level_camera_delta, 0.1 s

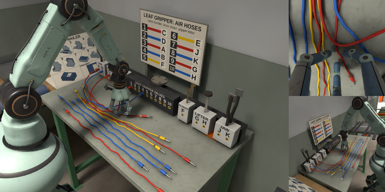R -118 723 968, 0 100 -1, 90 0 45, 31, tips 0 -23 146, 20 12 146, -20 12 147. Base. Camera 752, 0 54 84, 100 0 0

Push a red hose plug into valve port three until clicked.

R500492500500500500499t500500500i500500500m500500500 B500500500
